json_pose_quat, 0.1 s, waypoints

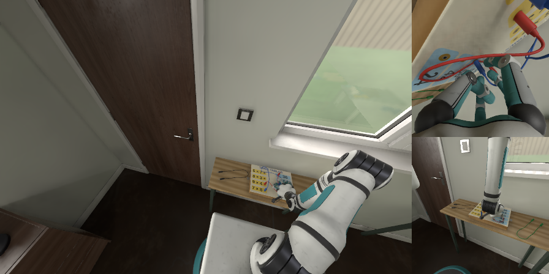R 544 -205 68, 76 2 -65, 64 -12 76, 33, tips 0 28 100, 23 -7 146, 13 18 146, -13 18 146, -23 -8 147. Base. Camera 19 205 1017, 65 17 -74, 25 -97 0
{"arm": {"position": [0.544, -0.205, 0.068], "rotation": [0.273, 0.677, 0.603, 0.320], "gripper": 0.033, "thumb": [0.000, 0.028, 0.100], "index": [0.023, -0.007, 0.146], "middle": [0.013, 0.018, 0.146], "ring": [-0.013, 0.018, 0.146], "little": [-0.023, -0.008, 0.147]}, "base": [0.000, 0.000, 0.000]}

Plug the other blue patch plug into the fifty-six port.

{"arm": {"position": [0.539, -0.204, 0.064], "rotation": [0.273, 0.677, 0.603, 0.321], "index": [0.023, -0.007, 0.147], "ring": [-0.013, 0.018, 0.147], "little": [-0.023, -0.009, 0.146]}, "base": [0.000, 0.000, 0.001]}
